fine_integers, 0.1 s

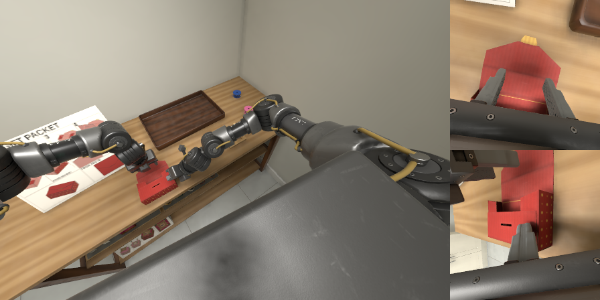R 469 73 63, 27 67 -69, 29 -74 -60, 0. L 569 148 62, 29 5 -96, 14 -99 -1, 60. Base. Camera 113 -32 694, 50 -24 -83, -44 -90 0
46851,7252,6314,-23719,-2363,-4759,0,56939,14827,6244,-30681,-2065,-4618,5965,0,0,0

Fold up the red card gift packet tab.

46847,7258,6018,-23774,-2372,-4743,0,60562,15539,5236,-30792,-1934,-4139,3903,2,-1,0
